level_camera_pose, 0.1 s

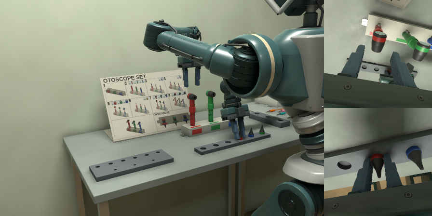R 298 419 1136, 15 95 -28, 89 -1 45, 21. L 120 217 1268, 0 100 1, 89 0 45, 46. Base. Camera 1248, -1 24 97, 100 5 0
R575605534515595472589499545021 L530554567500600501589500545046 B500500500

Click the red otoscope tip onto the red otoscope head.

R574603534515595473589499545000
